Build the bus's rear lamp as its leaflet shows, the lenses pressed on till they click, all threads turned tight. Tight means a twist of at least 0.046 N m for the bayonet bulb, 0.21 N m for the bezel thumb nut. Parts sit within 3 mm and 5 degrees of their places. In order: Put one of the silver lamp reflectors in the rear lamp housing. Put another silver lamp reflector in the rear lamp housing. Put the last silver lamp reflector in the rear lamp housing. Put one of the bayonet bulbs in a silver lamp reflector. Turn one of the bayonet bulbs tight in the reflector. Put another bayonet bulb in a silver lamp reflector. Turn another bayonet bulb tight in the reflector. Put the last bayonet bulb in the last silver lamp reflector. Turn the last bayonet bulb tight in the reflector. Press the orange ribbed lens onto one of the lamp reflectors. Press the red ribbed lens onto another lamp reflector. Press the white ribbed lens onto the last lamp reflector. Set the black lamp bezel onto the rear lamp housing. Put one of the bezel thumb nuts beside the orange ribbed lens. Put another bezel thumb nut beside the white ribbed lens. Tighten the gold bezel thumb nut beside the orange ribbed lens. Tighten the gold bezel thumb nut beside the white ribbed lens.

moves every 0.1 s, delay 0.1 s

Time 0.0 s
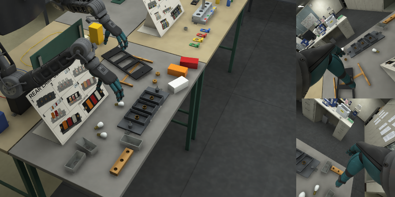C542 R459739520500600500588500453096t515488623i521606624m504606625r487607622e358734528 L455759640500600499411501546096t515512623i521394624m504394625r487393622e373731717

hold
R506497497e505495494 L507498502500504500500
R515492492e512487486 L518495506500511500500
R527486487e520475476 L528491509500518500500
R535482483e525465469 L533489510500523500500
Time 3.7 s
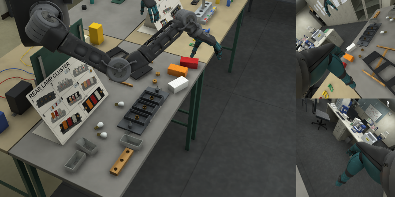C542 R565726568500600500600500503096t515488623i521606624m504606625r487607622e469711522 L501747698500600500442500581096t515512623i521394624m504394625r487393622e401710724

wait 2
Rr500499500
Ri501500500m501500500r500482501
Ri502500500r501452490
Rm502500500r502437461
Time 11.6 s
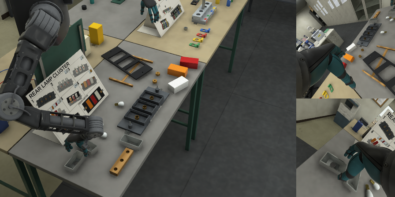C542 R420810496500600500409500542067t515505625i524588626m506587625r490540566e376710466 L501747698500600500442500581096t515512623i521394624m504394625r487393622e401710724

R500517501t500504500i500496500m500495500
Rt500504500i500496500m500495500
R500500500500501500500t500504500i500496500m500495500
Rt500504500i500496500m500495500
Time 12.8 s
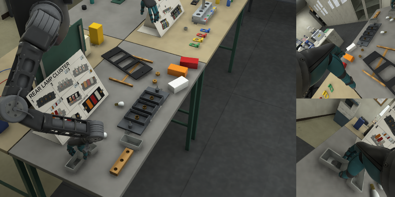C542 R420814496500600500410500543046t515513625i524573626m507574625r490540566e377712468 L501747698500600500442500581096t515512623i521394624m504394625r487393622e401710724

Rt502525496i499492498m499489497
R500498500t502522496r500500497
R500487500t502522496i499489498m500488497r500500497e496495498
R500475500
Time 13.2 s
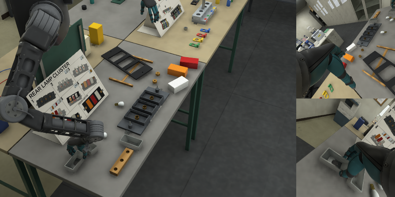C542 R420812496500600500410500543043t515516625i524574626m506573625r490540562e377712468 L501747698500600500442500581096t515512623i521394624m504394625r487393622e401710724

R502463500500503500500r500500497
R507459501500507500500
R522464507500511500500t501522496r500501497
R537474514500513501500
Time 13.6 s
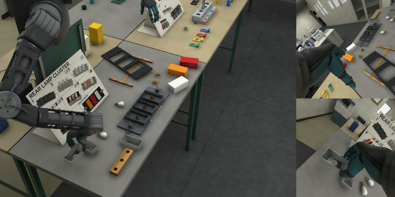C542 R423797497500600500414500550043t516516625i524573626m506573626r490541559e374705464 L500747698500600500442500581096t515512623i521394624m504394625r487393622e401710724

R549485518500514501500e522526508
R552492519500515500500r500501498
R551497520500516500500
R551498522500517500500
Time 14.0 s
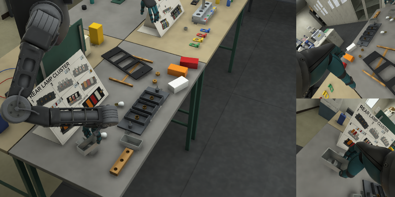C542 R443793505500600500426500568043t515515625i524573626m506573626r490542556e385716468 L501747698500600500442500581096t515512623i521394624m504394625r487393622e401710724

R550499525500517500500
R548499528500518500500e527528522
R546498531500518499500e525527524
R544498533500519499500e524524525
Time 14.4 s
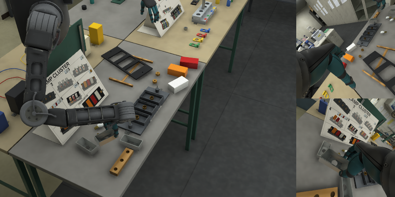C542 R463792516499600500446500584043t515515625i524573626m506573626r490542556e396727477 L501747698500600500442500581096t515512623i521394624m504394625r487393622e401710724

R542498535500519499500e523522525
R541498537500519500500
R539498539500519500500
R538498540500520499500
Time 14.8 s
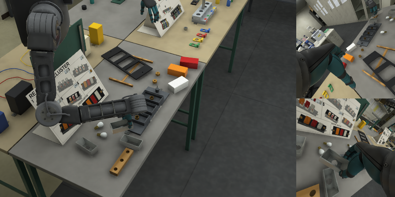C542 R480791532499600500470500595043t515515625i524573626m506573626r490542556e406735487 L501747698500600500442500581096t515512623i521394624m504394625r487393622e401710724

R535498542500520499500
R533498544500519500500
R532498546500519500500e516513533
R529498547500518499500e514512535
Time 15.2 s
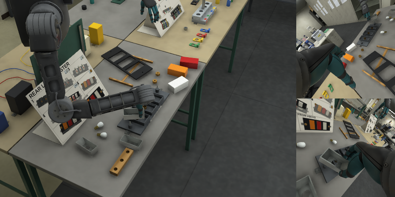C542 R494791549499600500497500600043t515515625i524573626m506573626r490542556e414741499 L501747698500600500442500581096t515512623i521394624m504394625r487393622e401710724

R526498549500518499500
R523499550500517499500
R520499551500516500500t500522496r500501500
R517498552500515500500e512504529
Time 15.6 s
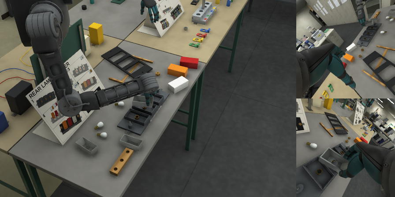C542 R503790570499600500521500598043t515515625i524573626m506573626r490542556e419744513 L501747698500600500442500581096t515512623i521394624m504394625r487393622e401710724

R516500553500515499500e518499518
R516503551499514499500e523495509
R512512541500511499500e522494504
R508520529500509500500e517495502
